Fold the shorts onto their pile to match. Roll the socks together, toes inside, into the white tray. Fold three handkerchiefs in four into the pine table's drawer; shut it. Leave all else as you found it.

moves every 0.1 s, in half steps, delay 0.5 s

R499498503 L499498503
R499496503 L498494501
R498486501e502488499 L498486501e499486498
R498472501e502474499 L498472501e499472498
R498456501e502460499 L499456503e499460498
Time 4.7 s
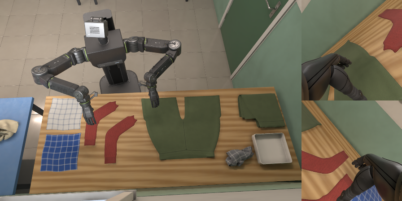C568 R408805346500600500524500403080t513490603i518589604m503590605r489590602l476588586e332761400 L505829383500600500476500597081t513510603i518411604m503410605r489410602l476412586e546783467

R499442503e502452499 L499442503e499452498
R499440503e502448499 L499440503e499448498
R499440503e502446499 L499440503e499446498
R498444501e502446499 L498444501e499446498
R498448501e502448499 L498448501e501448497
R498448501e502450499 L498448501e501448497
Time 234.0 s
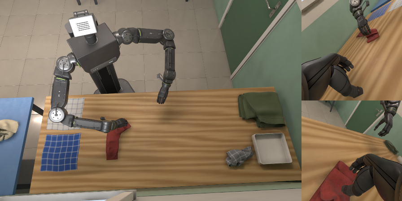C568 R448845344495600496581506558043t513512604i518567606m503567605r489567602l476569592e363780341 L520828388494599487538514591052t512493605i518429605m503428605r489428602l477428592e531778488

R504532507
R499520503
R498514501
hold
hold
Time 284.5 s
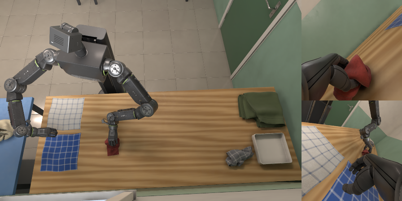C568 R329835326514599502598486514035t512516605i518563605m503563605r489564602l477565592e286776389 L433850313499594465504535593016t513474604i517445605m503447604r489449602l477449592e501780353

L500486488541500498500e492462479
L501490486541498498500l500501500
L501494486541498498500m500502499
L501496483542498500500
L500498481542498500500i499508498
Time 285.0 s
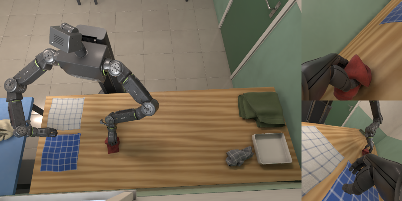C568 R329835326514599502598486514035t512516605i518563605m503563605r489564602l477565592e286776389 L433848313500599488503512599015t513474604i518446605m503447605r489450603l477450592e502775352

L501498478540496501500r500502499
L502498477539496499500
L502500477539496499500
L502500477539498499500
L500502477539496499500
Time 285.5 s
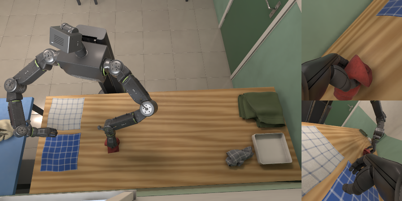C568 R329835326514599502598486514035t512516605i518563605m503563605r489564602l477565592e286776389 L433847311501598518502482598015t513475604i518447605m503448604r489450603l477451592e500769348

L500504477540496501500
L501508476540496501500
L501512476540496501500e438514472
L502514477540498501500e427514470
L501514478538498500500e421514471
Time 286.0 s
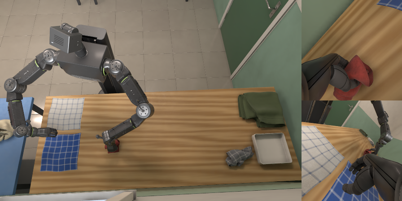C568 R329835326514599502598486514035t512516605i518563605m503563605r489564602l477565592e286776389 L433847306500587549500451587015t513475604i517447605m503448604r489451603l477451592e492768342

L500512481531498500500e427516477
L501510486523498500500e435516482
L500506493514498501500
hold
hold
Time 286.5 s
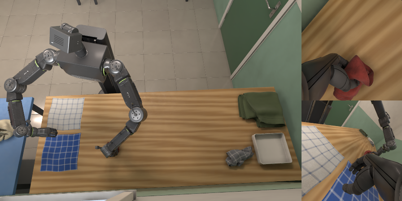C568 R329835326514599502598486514035t512516605i518563605m503563605r489564602l477565592e286776389 L434849302498570571498429570014t513475604i517447605m503448604r489451603l477451592e483770338

hold
hold
L501490502
L502482503e499486494
L502472503e504478495
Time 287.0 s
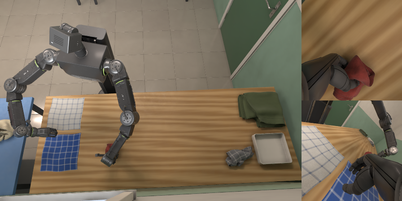C568 R329835326514599502598486514035t512516605i518563605m503563605r489564602l477565592e286776389 L433850299497557582498418557014t513475604i517448605m503448604r489451603l477451592e472773334

L502468503e504472495
L500462504e503468493
L503458505e507462496
L506452506e511456498
L509446506497500499500e516450499
L514438508496500500500e522446501
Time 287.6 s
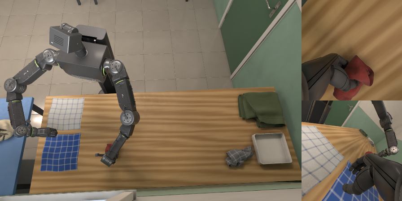C568 R329835326514599502598486514035t512516605i518563605m503563605r489564602l477565592e286776389 L434848299497558582498418558014t513475604i517448605m503448604r489451603l477451592e473770334

L517432508496500500500
Re502498496 L521430508496500500500e527446509
L521434508e521450508
L519442507497500499500e516456507
L515452505
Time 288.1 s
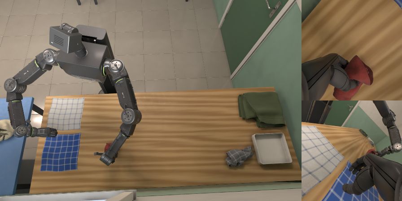C568 R329835326514599502598486514035t512516605i518563605m503563605r489564602l477565592e286776389 L434839300497558581498419558014t513475604i517448605m503448604r489451603l477451592e476761334

L509470504
L505484504
L502494503500500500500
hold
hold
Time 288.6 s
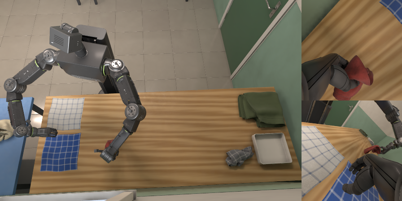C568 R329835326514599502598486514035t512516605i518563605m503563605r489564602l477565592e286776389 L438826301496561579498421561014t513475604i517448605m503448604r489451603l477451592e482750336

hold
hold
hold
hold
hold
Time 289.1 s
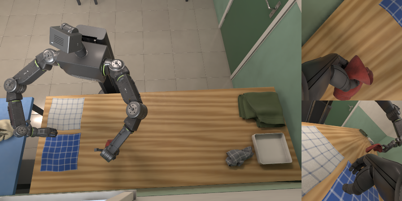C568 R329835326514599502598486514035t512516605i518563605m503563605r489564602l477565592e286776389 L439822302497561579497421561014t513475604i517448605m503448604r489451603l477451592e484747337

hold
hold
hold
hold
hold
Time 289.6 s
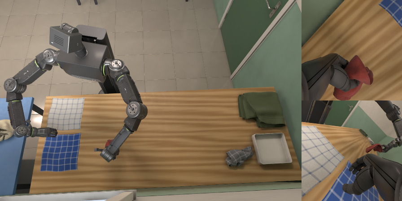C568 R329835326514599502598486514035t512516605i518563605m503563605r489564602l477565592e286776389 L439822302497561579497421561014t513475604i517448605m503448604r489451603l477451592e484747337

hold
hold
hold
hold
hold
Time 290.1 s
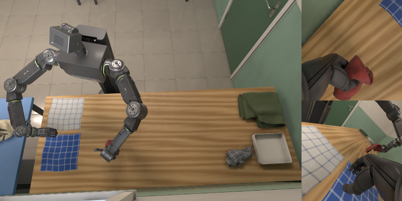C568 R329835326514599502598486514035t512516605i518563605m503563605r489564602l477565592e286776389 L439822302497561579497421561014t513475604i517448605m503448604r489451603l477451592e484747337

hold
B500501500
B499502500
B499503499
B498504499
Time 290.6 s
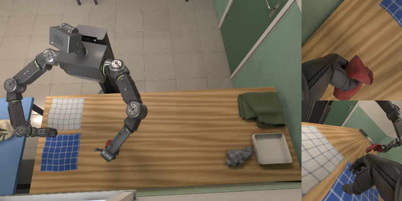C568 R329835326514599502598486514035t512516605i518563605m503563605r489564602l477565592e286776389 L439822302497561579497421561014t513475604i517448605m503448604r489451603l477451592e484747337

B498505499
B498506499
B497507499
B497507499
B497508499
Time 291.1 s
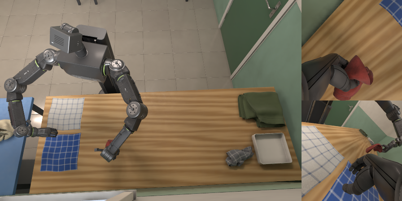C568 R330835327514599502598486514035t512516605i518563605m503563605r489564602l477565592e287776389 L440822302497561579497421561014t513475604i517448605m503448604r489451603l477451592e485747337

B497508498
B496509498
B496509498
B496510499
B496510499
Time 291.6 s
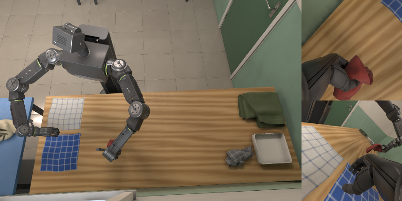C568 R333835328514599502598486513035t512516605i518563605m503563605r489564602l477565592e291776391 L443822302497561579498421561014t513475604i517448605m503448604r489451603l477451592e489747337

B496510498
B496510498
B496510498
B496510498
B496510498
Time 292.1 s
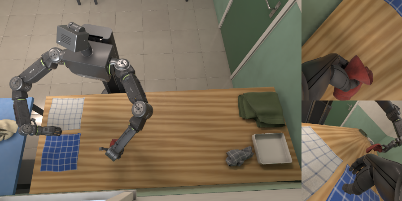C568 R337835329514599502598486513035t512516605i518563605m503563605r489564602l477565592e295776392 L447822303498561579498421561014t513475604i517448605m503448604r489451603l477451592e492747337

B496510499
B496509499
B497508499
B497508499
B497507499
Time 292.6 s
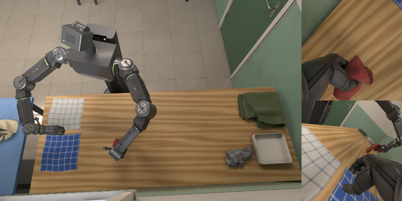C568 R342835330514599502598486512035t512516605i518563605m503563605r489564602l477565592e300776394 L452822303498561579498421561014t513475604i517448605m503448604r489451603l477451592e497747338

B497506499
B498505499
B498505499
B499504499
hold
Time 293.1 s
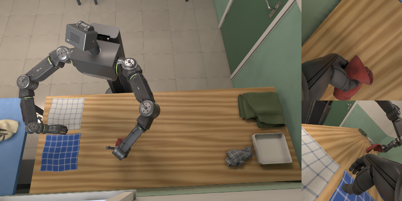C568 R347835331514599502598486512035t512516605i518563605m503563605r489564602l477565592e306776395 L457822304498561579499421561014t513475604i517448605m503448604r489451603l477451592e503747338

B499501500
hold
hold
B500501499
B499503499
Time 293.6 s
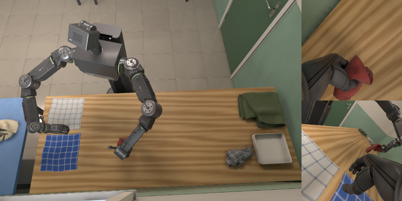C568 R349835332514599502598486511035t512516605i518563605m503563605r489564602l477565592e308776396 L459822304499561579499421561014t513475604i517448605m503448604r489451603l477451592e504747338

B499504499
B498505500
B498505499
B497506499
B497507499
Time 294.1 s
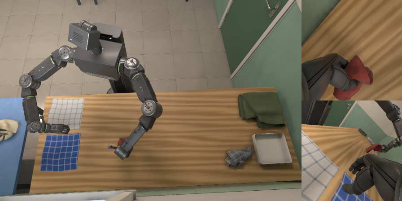C568 R350835332514599502598486511035t512516605i518563605m503563605r489564602l477565592e308776396 L459822305499562579499421562014t513475604i517448605m503448604r489451603l477451592e505747338

B497508499
B497508498
B497509498
B496509499
B496510499
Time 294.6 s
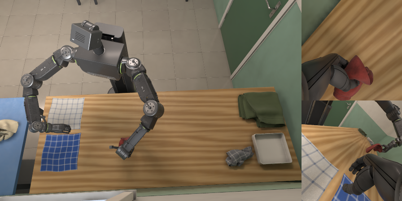C568 R352835333514599502598486511035t512516605i518563605m503563605r489564602l477565592e311776397 L461822305499561579499421561014t513475604i517448605m503448604r489451603l477451592e507747339

B496510498
B496510498
B496510498
B496510498
B496510498
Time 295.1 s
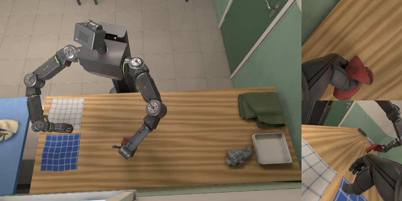C568 R356835334514599502598486511035t512516605i518563605m503563605r489564602l477565592e316776398 L465822305499561579499421561014t513475604i517448605m503448604r489451603l477451592e511747339

B496510499
B496510499
B496509499
B496508498
B497508498
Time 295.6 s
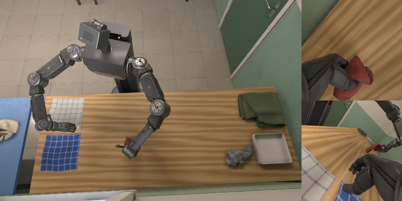C568 R362835335514599501599486510035t512516605i518563605m503563605r489564602l477565592e322776400 L471822306500561579500421561014t513475604i517448605m503448604r489451603l477451592e517747339

B497507499
B498506499
B498505499
B498505499
B498504500
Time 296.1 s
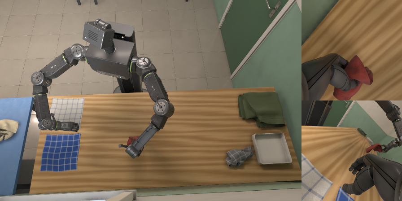C568 R366835336514599501599486509035t512516605i518563605m503563605r489564602l477565592e326776401 L475822307500561579500421561014t513475604i517448605m503448604r489451603l477451592e521747340

B499503500
hold
hold
B500501499
hold
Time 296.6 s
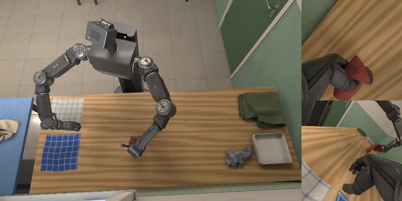C568 R369835337514599501599486509035t512516605i518563605m503563605r489564602l477565592e330776402 L478822307501561579500421561014t513475604i517448605m503448604r489451603l477451592e525747340

B499502500
B498503500
B498505499
B498505499
B498506499
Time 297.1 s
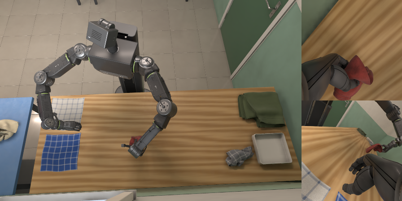C568 R370835337514599501599486509035t512516605i518563605m503563605r489564602l477565592e330776402 L478822307501561579500421561014t513475604i517448605m503448604r489451603l477451592e525747340

B497507499
B497508499
B496508499
B496509498
B496509498
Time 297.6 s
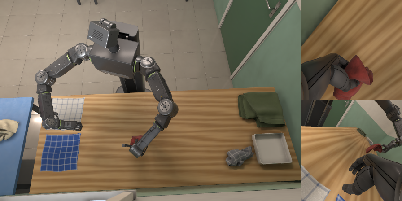C568 R372835338514599501599486509035t512516605i518563605m503563605r489564602l477565592e332776403 L480822307501562579501421562014t513475604i517448605m503448604r489451603l477451592e527747340

B497509498
B496510498
B496510498
B496510499
B496510499
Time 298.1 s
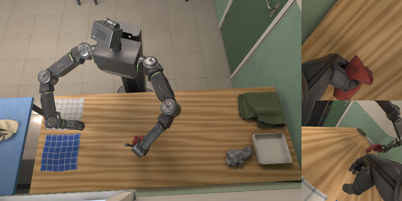C568 R376835339514599501599486508035t512516605i518563605m503563605r489564602l477565592e336776404 L484822308501561579501421561014t513475604i517448605m503448604r489451603l477451592e531747340

B496510498
B496510498
B496510498
B496509499
B497508499
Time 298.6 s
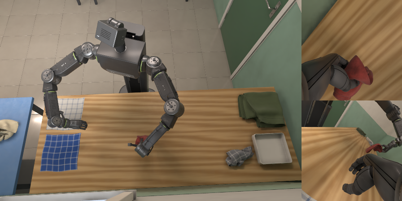C568 R381835340514599501599486508035t512516605i518563605m503563605r489564602l477565592e342776405 L489822308502561579501421561014t513475604i517448605m503448604r489451603l477451592e536747340

B497508499
B497508498
B497507498
Lt500488497 B498506499
B498505500
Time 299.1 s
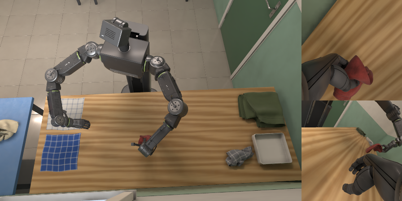C568 R386835341514599501599486507035t512516605i518563605m503563605r489564602l477565592e347776407 L493822308502561579502421561014t513475604i517448605m503448604r489451603l477451592e541747340

Lr500502500 B498504500
Li500508498m500502500l500501500 B499503499
hold
Lt500488496r501503499
Lt500487496l500501500 B499501500
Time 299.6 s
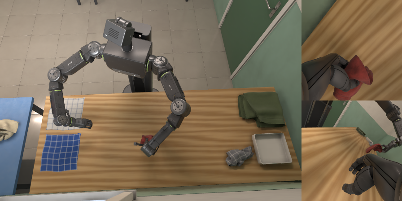C568 R389835342514599501599486506035t512516605i518563605m503563605r489564602l477565592e351776408 L497822309503561579502421561014t513475604i517447605m503448604r489451603l477451592e544747340

hold
B499502500
B499503500
B498504499
B498505499
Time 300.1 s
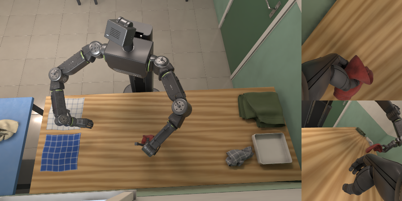C568 R390835342514599501599486506035t512516605i518563605m503563605r489564602l477565592e352776408 L498822309503561579502421561014t513475605i517448606m503449604r489451603l477451592e545747340

B498506499
B497506499
B497507499
B497508499
B497509498
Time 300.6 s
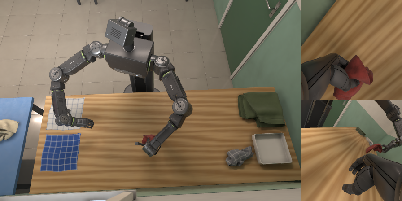C568 R392835342514599501599486506035t512516605i518563605m503563605r489564602l477565592e354776408 L499822309503561579502421561014t513474605i517447606m503449604r489451603l477452592e547747340

B496509498
B496509498
B496510499
B496510498
B496510498
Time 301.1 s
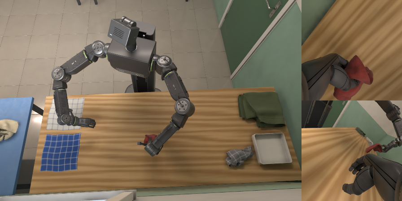C568 R395835343514599501599486506035t512516605i518563605m503563605r489564602l477565592e358776409 L503822309503562579502421561014t513474605i517447606m503449604r489451603l477452592e551747340

B496510498
B496510499
B496510498
B496510498
B496510498
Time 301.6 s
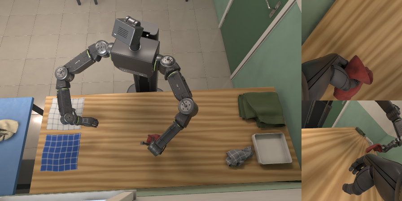C568 R400835344514599501599486505035t512516605i518563605m503563605r489564602l477565592e363776410 L507822310504561579503421561014t513474605i517447606m503449604r489451603l477452592e555747340

B496509499
B497508499
B497507499
B497507499
B498506499
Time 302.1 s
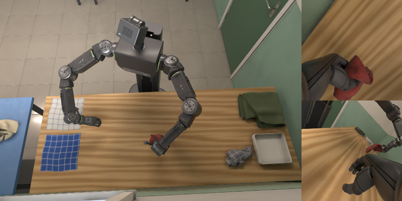C568 R405835345514599501599486504035t512516605i518563605m503563605r489564602l477565592e368776412 L512822310504561579503421561014t513474605i517447606m503449604r489451603l477452592e560747340

B498505499
B498504499
B498504499
hold
B500501500
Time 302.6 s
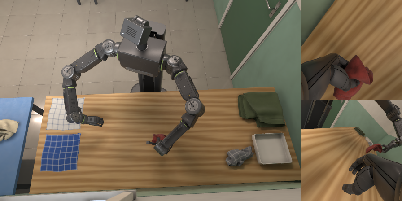C568 R409835346514599501599486504035t512516605i518563605m503563605r489564602l477565592e373776413 L516822310505561579503421561014t513474605i517447606m503449604r489451603l477452592e564747341

hold
B500501500
B499502500
B499503499
B498504499
